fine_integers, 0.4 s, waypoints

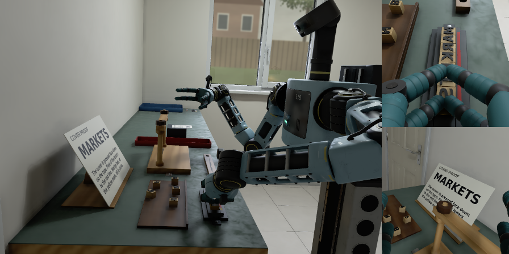R 453 -280 283, 67 74 -7, 74 -65 19, 112, tips 19 -66 131, 19 66 131, -19 66 131, -19 -66 131. L 385 165 60, 4 -79 -62, -100 -5 0, 0, tips 19 7 131, 19 -6 131, -19 -8 130, -19 5 130. Base. Camera 496 932 403, -4 -98 -19, -100 3 5
45329,-27958,28299,-17667,-9933,-17890,11170,1857,-6585,13116,1857,6570,13121,-1857,6570,13121,-1857,-6569,13122,38464,16526,6014,17265,-16443,8415,0,1857,726,13099,1857,-563,13116,-1857,-761,13023,-1857,531,13004,0,0,0

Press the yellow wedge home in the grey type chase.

45316,-27939,28319,-17658,-9939,-17904,11170,1857,-6583,13117,1857,6567,13123,-1857,6567,13123,-1857,-6567,13123,38454,16560,6267,17261,-16452,8427,17,1857,504,13005,1857,-262,12915,-1857,-564,12924,-1857,188,12887,-7,-10,-3
